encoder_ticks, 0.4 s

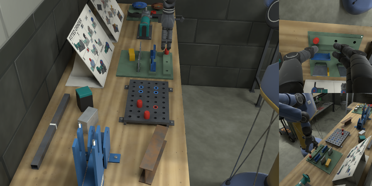R joints 21 117 -40 125 -62 12 43, 395 -686 101, 0 1 -100, 33 94 1, 46, tips 0 -35 177, 15 34 178, -15 34 178. Torso joints 604. Camera 957 666 868, -24 -76 -61, -96 28 3
2287,3381,1591,3468,1343,2182,2536,46,0,-35,177,15,34,178,-15,34,178,604

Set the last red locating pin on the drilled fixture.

2309,3407,1512,3443,1384,2183,2479,47,0,-36,177,15,34,178,-15,34,178,604
